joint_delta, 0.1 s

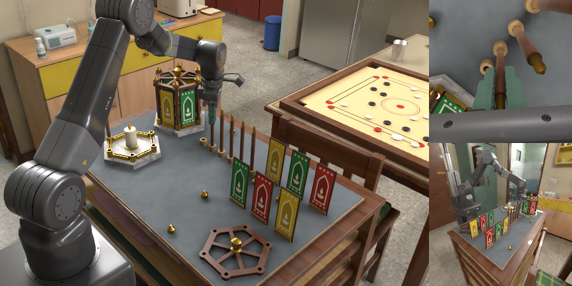R joints -21 55 60 0 65 71, 670 165 133, 0 0 -100, -77 -64 0, 11. Torso joints 505. Base. Camera -136 -717 830, 57 61 -55, 74 -68 0

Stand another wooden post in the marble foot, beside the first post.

R500500500500500500489 B500500500
